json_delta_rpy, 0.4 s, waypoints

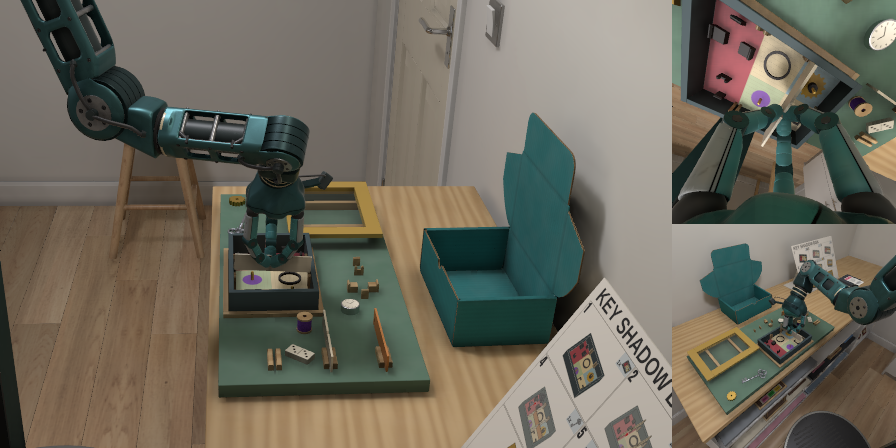R 434 62 91, -6 2 -100, 26 -96 -4, 0, tips 0 -11 153, 6 3 152, -6 4 152. Base. Camera 717 -1176 803, -13 88 -45, 98 17 5

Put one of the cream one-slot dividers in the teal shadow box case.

{"arm": {"position": {"x": -0.8, "y": -0.6, "z": -6.7}, "rotation": {"roll": 0.4, "pitch": -2.1, "yaw": 0.0}, "thumb": {"thumb_x": 0.0, "thumb_y": 14.1, "thumb_z": -7.7}, "index": {"index_x": -15.0, "index_y": -8.4, "index_z": -10.2}, "middle": {"middle_x": 15.3, "middle_y": -8.6, "middle_z": -10.3}}, "base": {"forward": -0.1, "left": 0.0, "turn_left": 0.0}}
